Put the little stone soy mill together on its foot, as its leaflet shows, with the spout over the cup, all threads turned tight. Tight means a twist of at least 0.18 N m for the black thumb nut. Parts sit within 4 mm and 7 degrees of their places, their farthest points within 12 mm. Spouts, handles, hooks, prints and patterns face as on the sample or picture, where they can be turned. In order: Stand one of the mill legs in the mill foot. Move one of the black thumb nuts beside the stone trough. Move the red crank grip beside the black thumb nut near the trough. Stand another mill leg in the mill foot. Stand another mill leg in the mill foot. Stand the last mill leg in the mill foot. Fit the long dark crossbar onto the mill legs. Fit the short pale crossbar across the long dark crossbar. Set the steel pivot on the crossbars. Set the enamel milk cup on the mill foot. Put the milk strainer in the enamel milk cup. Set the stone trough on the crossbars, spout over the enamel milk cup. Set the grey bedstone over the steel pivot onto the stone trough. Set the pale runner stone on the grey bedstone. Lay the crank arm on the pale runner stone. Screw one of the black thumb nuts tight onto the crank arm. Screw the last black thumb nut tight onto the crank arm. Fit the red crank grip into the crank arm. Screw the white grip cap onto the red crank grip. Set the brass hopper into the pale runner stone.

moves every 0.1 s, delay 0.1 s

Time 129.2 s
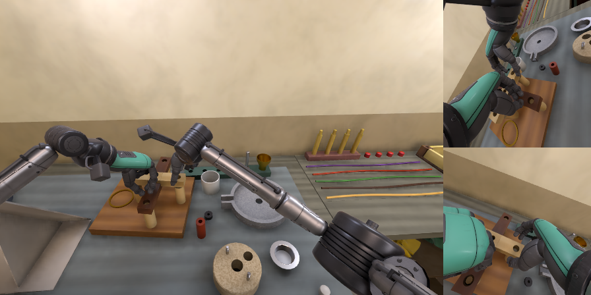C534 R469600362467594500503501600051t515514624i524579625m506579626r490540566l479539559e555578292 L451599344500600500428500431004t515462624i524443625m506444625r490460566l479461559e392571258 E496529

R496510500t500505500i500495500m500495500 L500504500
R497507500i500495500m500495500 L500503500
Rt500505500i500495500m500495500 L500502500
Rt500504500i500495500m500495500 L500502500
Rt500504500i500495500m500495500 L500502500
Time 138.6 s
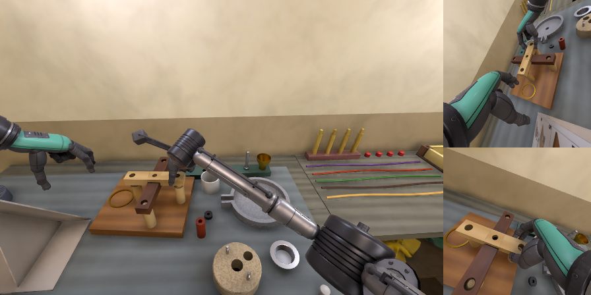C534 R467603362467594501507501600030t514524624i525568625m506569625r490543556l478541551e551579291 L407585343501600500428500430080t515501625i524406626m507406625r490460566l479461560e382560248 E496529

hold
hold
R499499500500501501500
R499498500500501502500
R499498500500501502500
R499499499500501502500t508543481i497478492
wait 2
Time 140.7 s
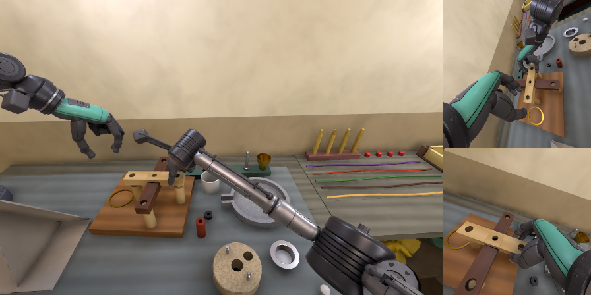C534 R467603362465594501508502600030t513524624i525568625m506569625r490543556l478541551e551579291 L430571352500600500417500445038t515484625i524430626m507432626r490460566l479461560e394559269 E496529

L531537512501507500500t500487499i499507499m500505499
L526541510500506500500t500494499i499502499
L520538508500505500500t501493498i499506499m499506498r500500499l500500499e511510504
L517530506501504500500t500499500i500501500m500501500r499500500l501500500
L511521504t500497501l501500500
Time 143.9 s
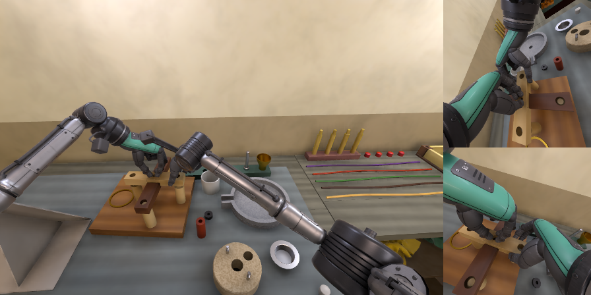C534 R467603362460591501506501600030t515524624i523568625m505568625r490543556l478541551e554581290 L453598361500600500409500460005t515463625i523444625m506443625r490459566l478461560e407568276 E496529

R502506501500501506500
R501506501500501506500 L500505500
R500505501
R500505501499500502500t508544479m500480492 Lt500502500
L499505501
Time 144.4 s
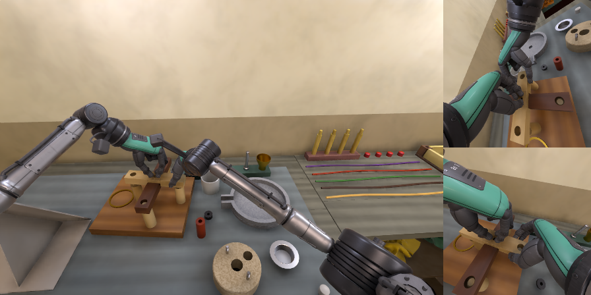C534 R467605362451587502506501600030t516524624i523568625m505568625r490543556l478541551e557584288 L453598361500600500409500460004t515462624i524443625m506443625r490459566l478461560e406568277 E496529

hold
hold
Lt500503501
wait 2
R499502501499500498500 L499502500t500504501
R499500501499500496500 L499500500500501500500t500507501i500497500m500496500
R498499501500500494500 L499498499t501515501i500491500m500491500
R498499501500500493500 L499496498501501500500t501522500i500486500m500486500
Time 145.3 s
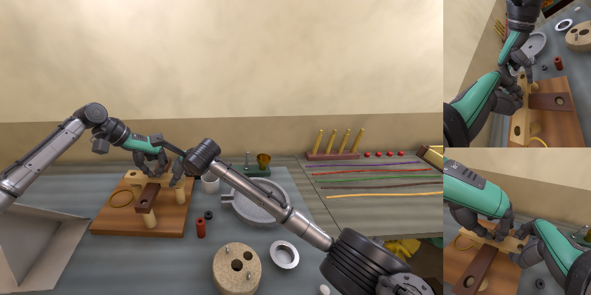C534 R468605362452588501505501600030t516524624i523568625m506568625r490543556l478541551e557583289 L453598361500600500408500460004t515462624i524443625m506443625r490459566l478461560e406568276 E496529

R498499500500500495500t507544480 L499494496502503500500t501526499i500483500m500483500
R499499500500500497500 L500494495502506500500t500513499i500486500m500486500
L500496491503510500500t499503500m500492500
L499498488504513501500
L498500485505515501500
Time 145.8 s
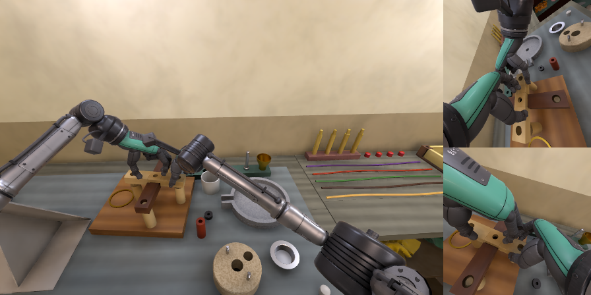C534 R468605362459591501505501600030t516524624i523568625m506568625r490543556l478541551e555581290 L453596359499600502406500466050t516488624i524423625m506423625r490459566l478461560e405568275 E496529

L499501484505515501500
Rt506543480 L499503485505515501500t500499500
L499504486505515501500
L499506488504513501500
L499506490503510500500
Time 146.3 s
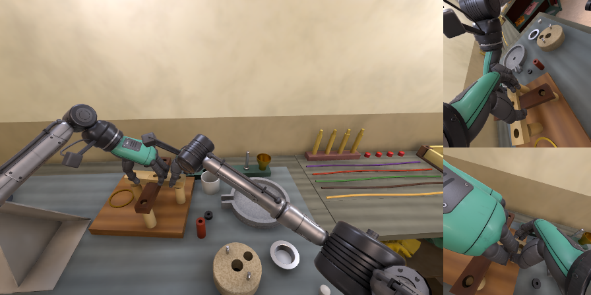C534 R468605362459591501505501600030t516524624i523568625m506568625r490543556l478541551e555581290 L452597351500599513400500495049t515485624i524421625m506422625r490459566l478461560e402569271 E496529

L499507493502507500500
L500507495502505500500
L500507497
L500507499
Rt505543480i498477491 L500508500
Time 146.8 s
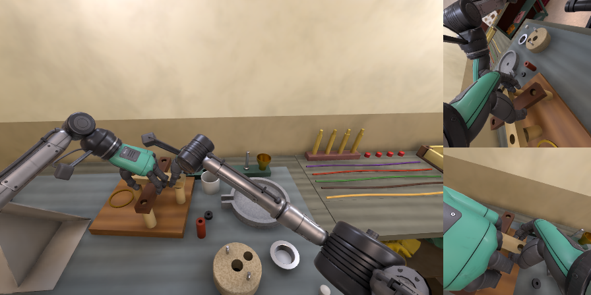C534 R468605362459591501505501600030t516524624i523568625m506568625r490543556l478541551e555581290 L452601347501598518400500507048t515485624i524421625m506422625r490459566l478461560e400571268 E496529

L500509500t500497500i499503500m500503500
L500510500t500495500i499505500m500505500
L500509500i500505500
L500506500t500496500i500505500m500505500
Lt500496500i500505500m500505500
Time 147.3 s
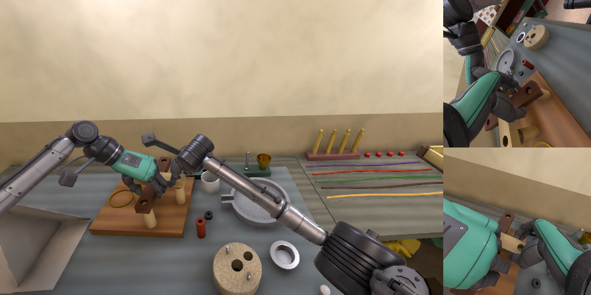C534 R468605362459591501505501600030t516524624i523568625m506568625r490543556l478541551e555581290 L452605348501598517400500507040t515481624i523426625m506426625r490459566l478461560e401573268 E496529

Li500505500m500505500
Lt500496500i500505500m500505500
Lt500494499i500504499m500503499l500500499
Lt502476493i499512497m499511496r500500497l501500498
Rt504543480i498477492 Lt504461485i498519494m499518492l501500497
Lt505457480i497522492m499521490r500500497
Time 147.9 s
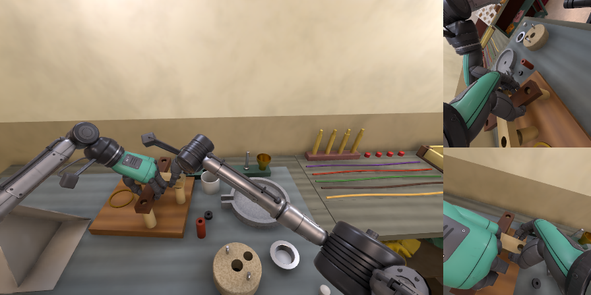C534 R468605362459591501505501600030t516524624i523568625m506568625r490543556l478541551e555581290 L452606348501598517400500507032t515477624i524431625m506431625r490459566l478461559e401573267 E496529

Lt505457480i497524491m499523490r500500497l501500497
R499500500 Lr500500497
Li497524492r500500497l501499498
Lt505457480r500500497l500500498
hold
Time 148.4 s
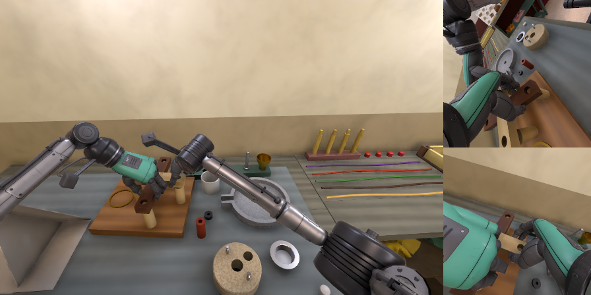C534 R468605362459591501505501600030t516524624i525568625m506568625r490543556l478541551e555581290 L452606348501598517400500507030t515476624i524431625m506431625r490460560l479461555e401573267 E496529

L501500500r500499497l500500498
R498500501 L502501500
R497501501 L503502499
R496501501 L504503499r500499498l500499499
R496501501500499501500 L504503499
R496502500500499502500 L504503499
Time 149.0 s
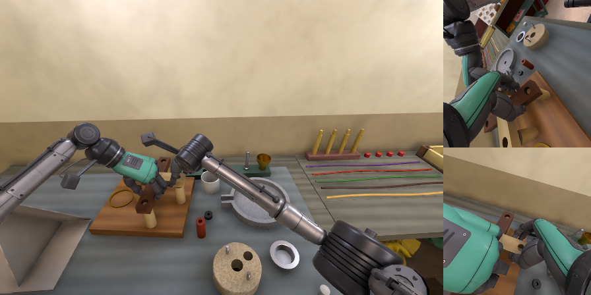C534 R467605363460591501505501600030t514524624i525568625m506568625r490543556l478541551e554581290 L452606348501598518400500507030t515477624i524432625m506432625r490459557l479460552e401573268 E496529

R496503500500500503500 L504503499i497522492m499520491r499499499l500499499
R496503500500500503500 L504503499
R496503499500499503500
R496503499
R496503499500499502500
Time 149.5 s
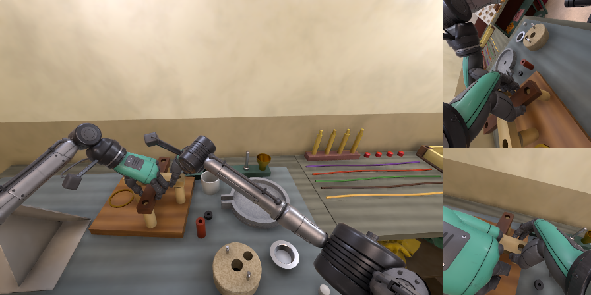C534 R467605363456590501505501600030t513524624i525568625m506569625r490543556l478541551e555582290 L453606348501598518400499507030t515477624i522433625m505433625r490458556l478459551e401573268 E496529

L502502500500501499500
hold
Rt508544480i496479492m499479491
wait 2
R497501499500500499500
R497501499500500498500 L500501500500501500500
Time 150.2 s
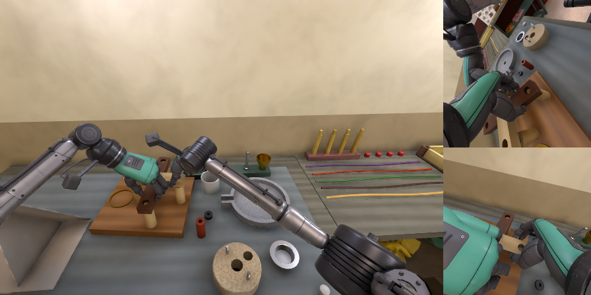C534 R467605363455589501505501600030t514524624i525568625m506569625r490543556l478541551e555582289 L453606347501598518400499507030t515477624i522433625m505433625r490458556l478459551e401573268 E496529

R498500499500500497500 L499501499t504455479r500499500l500499500
R499499497499499496500 L499501499
hold
R499500498500500499500
hold
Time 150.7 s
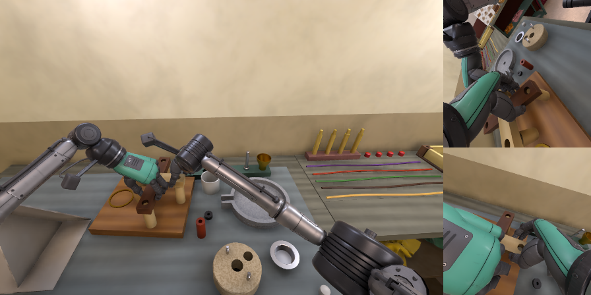C534 R467605362460592500505502600030t515524624i525568625m507569625r490543556l478541551e554581290 L453606347501598518400499508029t515477624i522432625m504433625r490457556l478458551e401573267 E496529

hold
Lt503456480m501520491
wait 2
R499499500t503524493i498488497m499489496 Lt500476493i499512497m500510496
Rt499500500i500499500m500499500 L499500499t499500500i499500500m499500500
Rt500499500i500501500m500501500 Lt500501500i500499500m499499500
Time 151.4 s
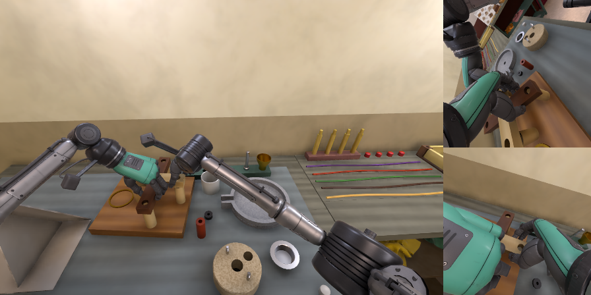C534 R467605362460592501505502600030t515524624i525568625m506569625r490543556l478541551e554581290 L453606347501598518400499508030t515477624i523432625m506433625r490457556l478458551e401573267 E496529

R500498500t500499500i500502500m500502500 L499499500t500501500i500499500m499499500
R502495500t500499500i500502500m500502500 L499495500t500501500i500498500m499499500
R504490501t500498500i500503500m500502500 L500491500t500502500i500498500m500498500
R506486500t501492500i500508500m500507500r500499504l500499501 L500487501t500507500i500492500m500492500r500502503l501502502
R507483500i499507500l501498505 L500486502500499500500t500496500i502503500m502499500r500503510l501503509
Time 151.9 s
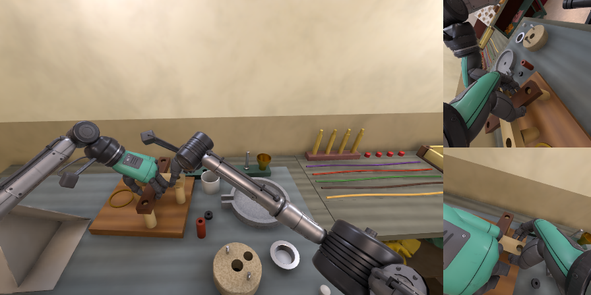C534 R468603362460592500505502600037t514520625i525571625m506572626r490543556l478541551e555580290 L453604347501598518400499508036t515480624i522428626m505429625r490457556l478458551e401573267 E496529

R506483501t501496500i499504500m500504500r500498507 L500487504498497500500t500489500i501510500m501500500
R503482501t500501500l500499503 L501488507497496499500t500486500i501513500m501500500
R503478501499500499500r500501503l500500502 L500490511496494499500t500488500i500513500
R506472504500499498500t500505500i500497500m500496500r500499504l500500504e501485509 L500492513496492499500t500490500i500507500
R514477511500499497500t500506500i500495500m500494500r500499503e505484510 L500496515495490500500t500497500i500505500
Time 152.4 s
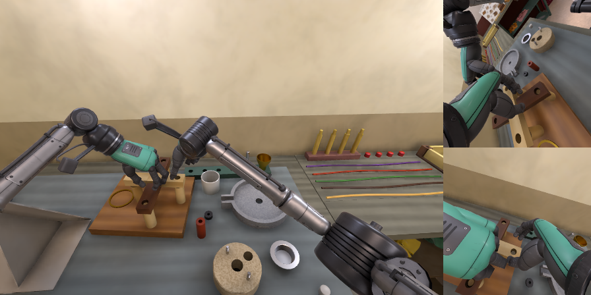C534 R470595363460592500505502600048t515515625i524578625m506577626r490541563l478539556e555577292 L453599349501599515400500504025t515471624i524436626m506427625r490460566l478461560e402570271 E496529

R524489517500499495500i500495500m500494500 L500498517494489500500t500496500i500502499
R533501523500498493500t500505500i500495500m500494500 L500500517494490499500t501489496i499507497m500508498r500500499l500500499
R538508528500498492500t500504500i500495500 L501500516495491499500t500499500i500501500m500503500r500500501
R540512529500498492500t499500500i500499500m500499500 L500501513496492500500t500501500m500507500r500500501
R541512529500498492500t500509498i499495499m500495498r500500499l500500499 L500502510497493500500m500509501r500500501l501500500
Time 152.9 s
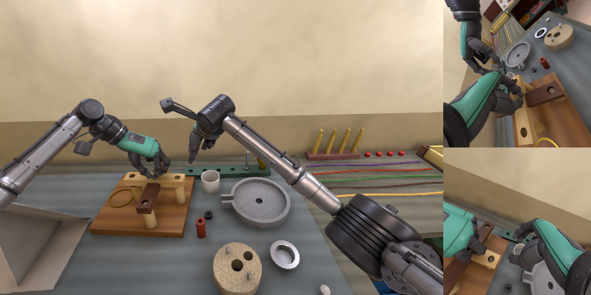C534 R484589372469595499502502600033t515523625i524571625m506569626r490540566l479539560e560571296 L452597358500600504401501484006t515459623i523446624m506430624r490460566l478461559e408567277 E496529

R540513529500497491500t500502500i500499500m500500499r499500500l501500500 L500502506498495500500i500499500m500512500
R541512529501498491500t501507499i499496500m500496499r500500499l500500499 L500503503t500496499i499502499m500502499r500500499
R540512529501498491500t500498501i500501501m500502501r500500501l500500501 L500504502500499500500t502482494i498509497m500504497r500500497l500500498
R541513529501498492500 L500506501t500500501i500499500m500504500r500500499l500500501
R540513529501498492500 L500507500t501494498i500503499m500507499r500500499l500500499
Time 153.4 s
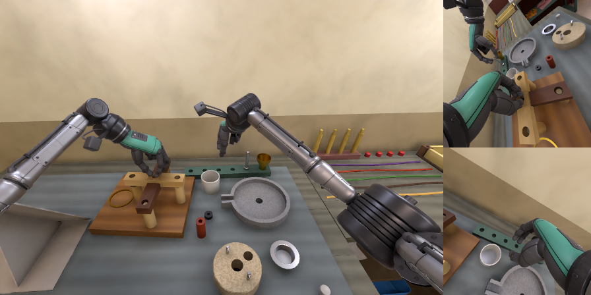C534 R504595386483599498499502600024t515528624i523567625m506566625r490540566l479539559e564567298 L452598361500600500403500477005t515462624i523445625m506438625r490460566l479461559e410566279 E496529

R539513528501498492500l501500500 L500508499t500503501i501500500m500502501r500500497l501500497
R533510524501498492500 L500510499t500506502i501497501m500501501r500500501l500500501
R526509520501499494500 L499510499t500507502i501496501
R517506514501499496500 L499509499i500495501m500500501r500500502l500500502
R511504509501500497500 L498511499t500505501r500500501l500500501
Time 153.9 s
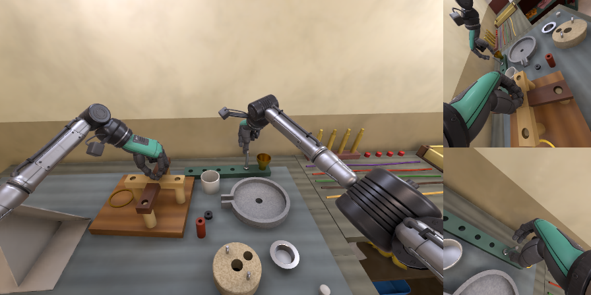C534 R525602401498600498495501600028t515526625i523568626m506568625r490540567l479539560e562560300 L453601361501600501403501477000t515459623i523447624m506444625r490460565l479461559e410568279 E496529

R505502505 L498511499t500506501i501493502
R501501503 L498512500t500507502m500498502
Li501492503m500497502
L497511500t500508502i502490504
L497506500m500496502
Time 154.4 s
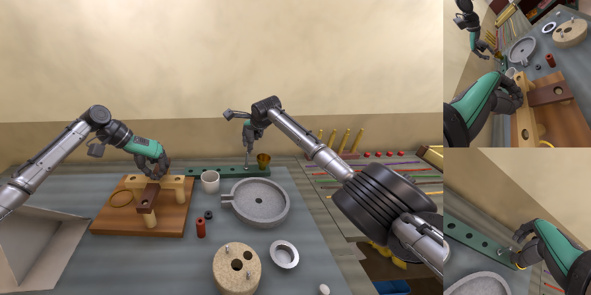C534 R528603404500600499495501600028t515526625i523568626m506568625r490540567l479539560e561559301 L453602362501600502403501477000t515460623i523448623m506445624r490460566l478461560e410568279 E496529

L497501500t499509502i502489504
L498498500t499510502i502488503m500496502
L499495499e497495500
L500495499i501493502m500501500
L500496500500500500500t500497500i500501500m500502499
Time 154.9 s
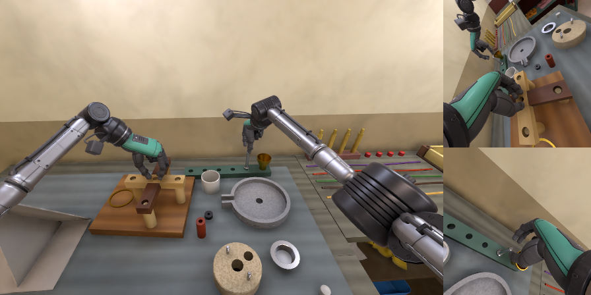C534 R528603403500600499495501600028t515526625i523568626m506568625r490540567l479539560e561559300 L453600361500600501403500477016t515469625i525436627m506441626r490460566l478461560e410567279 E496529

Lt500494499i499507498
Li499508498
hold
L500500499
hold
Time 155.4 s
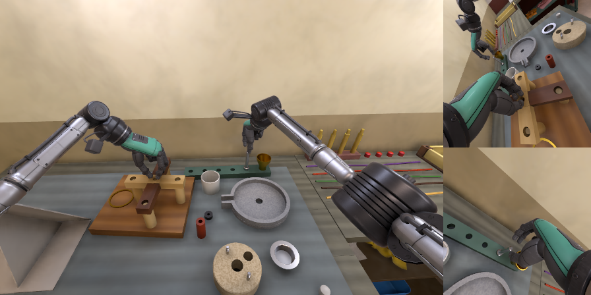C534 R528603403500600499495501600028t515526625i523568626m506568625r490540567l479539560e561559300 L453600361500600500403500477006t515464624i524443626m506443625r490460566l478461560e410566279 E496529

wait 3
R500500499
hold
hold
R500500500
hold
hold
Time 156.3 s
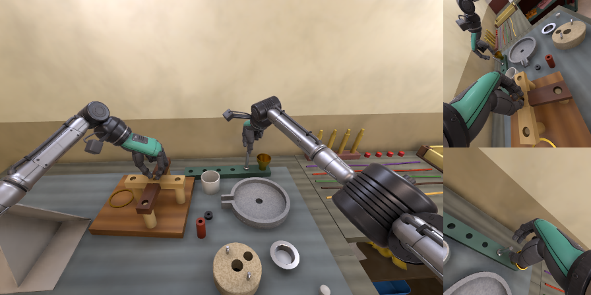C534 R528603403500600499495501600028t515526625i523568626m506568625r490540567l479539560e561559300 L452600361500600500403500477006t515463624i524443626m506443625r490460566l478461560e410566279 E496529

R500506499500499500500
R500514499
R500524499
R500529499t500504500i500495500m500497500
R500524499t500506500i500493500m500495500
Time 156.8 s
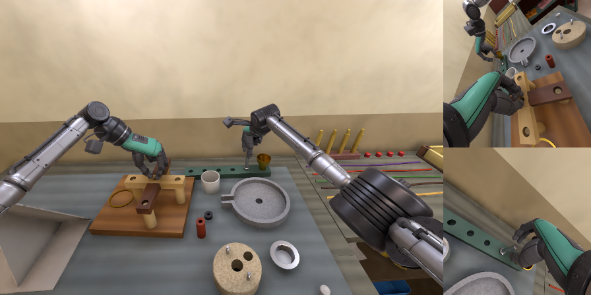C534 R528611403500600499494501600028t515526625i523568626m506568625r490540567l479539560e560561300 L452600361500600500403500477006t515463624i524443626m506443625r490460566l478461560e410566279 E496529

R500515500t500506500i500493500m500495500
Rt500505500i500493500m500495500
Rt500505500i500493500m500495500
Rt500505500i500493500m500494500
Rt500505500i500492499m500494500
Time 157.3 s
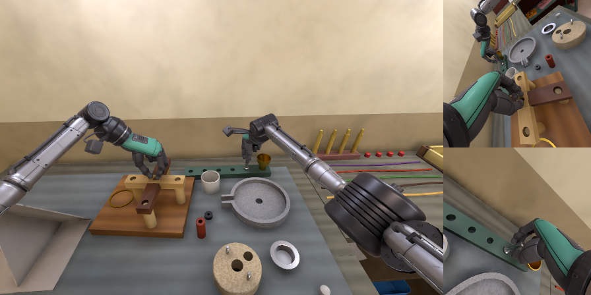C534 R528616403500600499494501600011t515534625i524557626m506560626r490540567l479539560e559563299 L452600361500600500403500477006t515463624i524443626m506443625r490460566l478461560e410566279 E496529

Rt500506500m500494500
Rt500500499i500498499m500494499
Rt500506498i499497499m500498499r500500499
Rt501512496i499495498m499496497r500500497l500500498
Rt501514496l500500497
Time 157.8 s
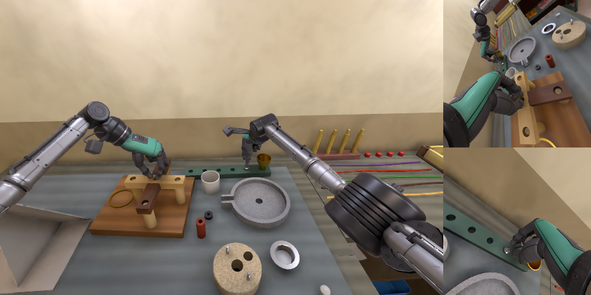C534 R528616403500600499494501600005t515534625i524553626m507555626r490540567l479539560e559563299 L452600361500600500403500477006t515463624i524443626m506443625r490460566l478461560e410566279 E496529

R500500499t501512496i499495498r500500497
Ri498495498m500494497r500500497l501500497
Rm500493497r500500497
R500499500r500500497l501501498 L501499499t500503500i500497500m500497500
R500493500r500500497l500500498 L502498495500499500500t500508500i500492500m500492500
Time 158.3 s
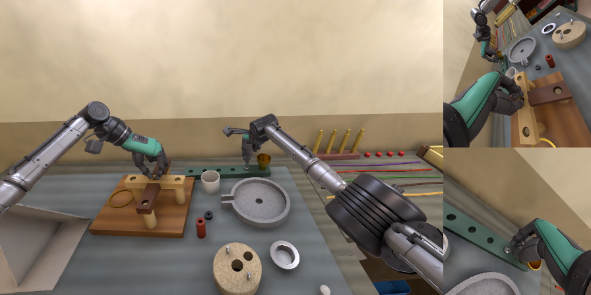C534 R528616403500600499494501600002t515538624i524552625m506557625r490540561l479539555e559563299 L453600361500600500403500477006t515463624i524443626m506443625r490460566l478461560e410566279 E496529

R500485500 L504496488500497500500t500514500i500486500m500487500
R497472498r500501497l500500498e510492502 L506492477500494500500t500517500i500483500m500483500
R492463495500498500500 L508490466500491500500t500518500i500482500m500482500
R481464488500496500500t501511496i499495498m500492496l500501498 L505491457500487499500t500518500i500482500m500482500
R469470482501494500500t501512496i499494498r499501499 L499494452500485499500t500519500i500482500m500482500
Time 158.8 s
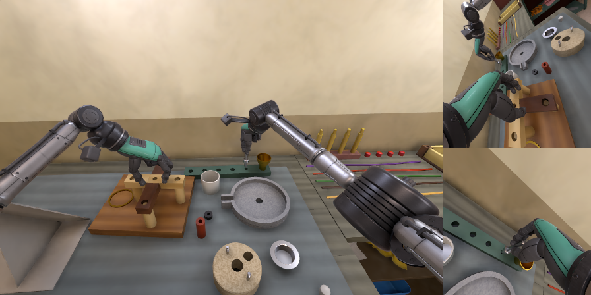C534 R527606402500600499493501600002t515538624i524552625m506557626r491540558l479540553e562560300 L455597352500600501405500469042t515481624i524424626m506424625r490460566l478461560e403570272 E496529

R460477477501492500500t501514496m500491496r499501499 L488497452499484500500t500514500i500487500m500487500
R456481475500491500500i498494498l500501499 L478500455499483500500
R454482475500491500500t501514495r500501499 L469502462499484499500
R454483475500491500500 L463503470499486499500e469472451
R455483475500491500500 L464502479499488500500
